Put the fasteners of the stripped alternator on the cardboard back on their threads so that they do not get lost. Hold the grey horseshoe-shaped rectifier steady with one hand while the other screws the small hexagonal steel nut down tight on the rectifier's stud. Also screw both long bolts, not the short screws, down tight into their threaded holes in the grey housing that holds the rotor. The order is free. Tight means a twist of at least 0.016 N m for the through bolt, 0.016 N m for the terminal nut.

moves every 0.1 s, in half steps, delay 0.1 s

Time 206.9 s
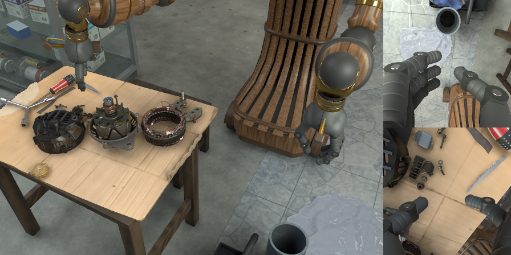C543 R415662478490599505490494599054t500463639i523599632m500535640r477601630e473621541 L571666407500600500412500548018t500519645i523483646m500483646r477483646e610636478

R494530494501510494500i500504496
R495528492502508492500
R497522493504508490500
R498514496501506494500
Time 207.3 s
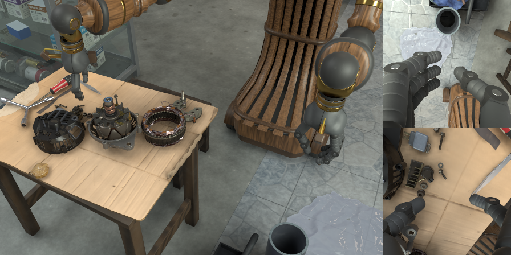C543 R414669477496600508498492600061t500460638i523599633m500539640r477603629e472617537 L571666407500600500412500548018t500519645i523483646m500483646r477483646e610636478

hold
Ri500504496
R502498501500500500500
hold
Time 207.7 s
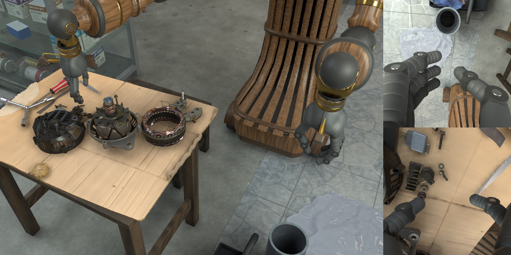C543 R414671476500600508500492600061t500460638i523598633m500539640r477603629e472615535 L571666407500600500412500548018t500519645i523483646m500483646r477483646e610636478

R500500500t500491507m500508507
R501504503t500483507i500504496m500517507
R501506506
R500506507m500508501
R499506509501500498500
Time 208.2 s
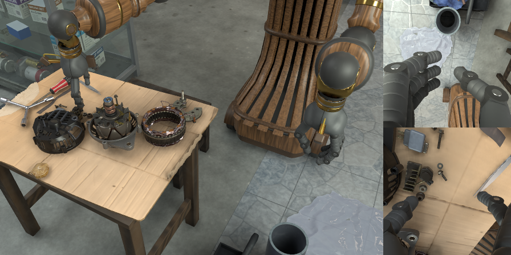C543 R414672477500600509500491600090t500446645i523598633m500553647r477603629e472615535 L571666407500600500412500548018t500519645i523483646m500483646r477483646e610636478

R501508510t500499500i500504496
R502508508
R500506507
R500504504
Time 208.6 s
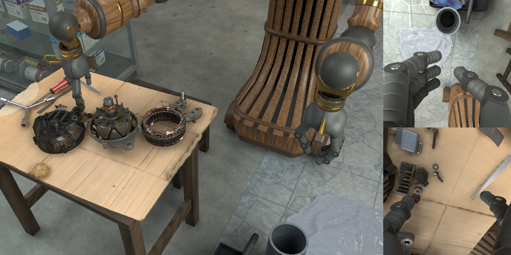C543 R414674479501600509500491600095t500443645i523598633m500556647r477603629e472616536 L571666407500600500412500548018t500519645i523483646m500483646r477483646e610636478

Ri500504496
hold
hold
R499506502
